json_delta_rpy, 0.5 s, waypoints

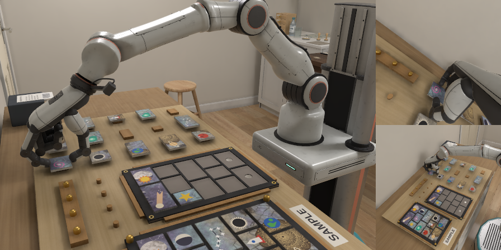R 860 17 26, 0 0 -100, 100 -3 0, 24, tips 24 35 155, 24 98 157, 9 61 97, -14 57 87, -30 57 79. Base. Camera 910 820 442, -41 -82 -39, -89 45 0

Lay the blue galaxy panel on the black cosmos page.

{"arm": {"position": {"x": -6.4, "y": 6.0, "z": 20.4}, "grip": 0.07, "thumb": {"thumb_x": 0.1, "thumb_y": 4.8, "thumb_z": -1.2}, "index": {"index_x": 0.3, "index_y": -4.2, "index_z": -1.6}, "middle": {"middle_x": 0.0, "middle_y": 1.4, "middle_z": -4.2}, "ring": {"ring_x": -0.9, "ring_y": 2.7, "ring_z": -4.2}, "little": {"little_x": 0.0, "little_y": 1.0, "little_z": -3.0}}, "base": {"forward": -0.1, "left": -0.2, "turn_left": 0.0}}
